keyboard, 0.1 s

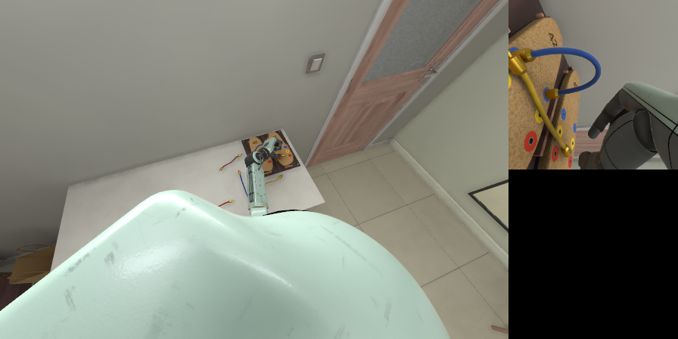R 146 810 587, 70 70 15, -1 -20 98, 11, tips 19 35 149, 21 78 150, 8 52 89, -14 48 80. Base. Head 43 60. Camera 1721, 0 87 50, 100 0 0

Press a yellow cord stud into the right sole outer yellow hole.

> d3 k2 q2 l2 x1
